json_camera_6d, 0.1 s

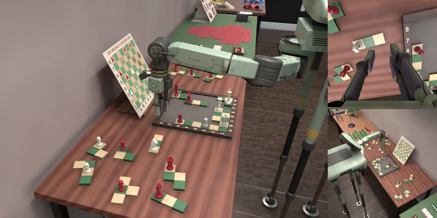R -17 -2 1114, -1 85 53, 47 -47 75, 30. Base. Camera 731, 1 -85 -53
{"arm": {"position": [-0.017, -0.002, 1.114], "rotation": [-0.884, -0.254, 0.392, 0.467, -0.467, 0.751], "gripper": 0.030}, "base": [0.000, 0.000, 0.000]}

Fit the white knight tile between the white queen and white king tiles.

{"arm": {"position": [-0.030, 0.056, 1.086], "rotation": [-0.955, -0.168, 0.246, 0.298, -0.500, 0.813], "gripper": 0.030}, "base": [0.000, 0.000, 0.000]}
